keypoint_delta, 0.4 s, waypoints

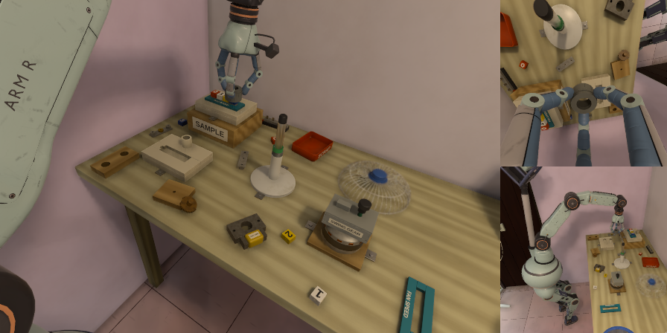R -19 270 630, -8 100 -3, -94 -9 -32, 35, tips 0 -25 146, 22 13 147, -23 13 146. Camera 529, 5 63 78, 100 -7 0

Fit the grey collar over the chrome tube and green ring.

R611463465486498500524501488t500511496i487491494m512493495
